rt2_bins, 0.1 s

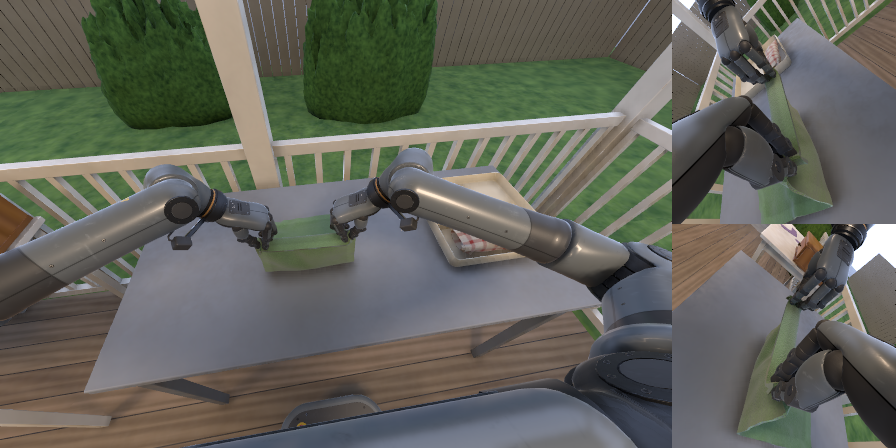R 480 -87 1004, 7 2 -100, 19 98 3, 0, tips 15 36 124, 24 49 125, 6 51 125, -13 47 121. L 487 115 1002, 7 -1 -100, -12 99 -2, 0, tips 16 -36 124, 24 -52 125, 6 -52 125, -13 -48 121. Base. Head -8 50. Camera 126 -11 1476, 64 -9 -77, -14 -99 0

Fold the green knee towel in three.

0 143 128 139 129 124 124 255 128 128 128 128 128 128 128 128 128 128 128 128 143 128 139 128 124 132 255 128 128 128 128 128 128 128 128 128 128 128 128 128 128 128 128 128
